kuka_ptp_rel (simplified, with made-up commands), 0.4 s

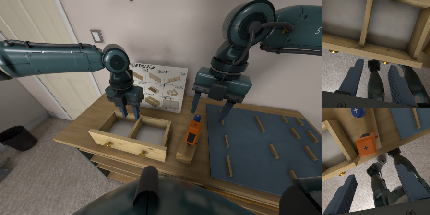R joints 125 50 -100 124 -60 89 105, 330 -162 319, -3 5 -100, -54 -84 -3, 66. L joints 109 30 -102 105 107 -84 53, 417 83 243, -1 -1 -100, -34 -94 1, 40. Torso joints 465. Base. Head -5 42. Camera 112 -7 549, 74 -7 -67, -9 -100 0

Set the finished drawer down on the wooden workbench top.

R: PTP_REL {A1 0.26, A2 0.15, A3 0.31, A4 0.18, A5 0.36, A6 0.29, A7 0.17}
L: PTP_REL {A1 0.24, A2 0.12, A3 0.23, A4 0.40, A5 0.20, A6 -0.20, A7 0.31}
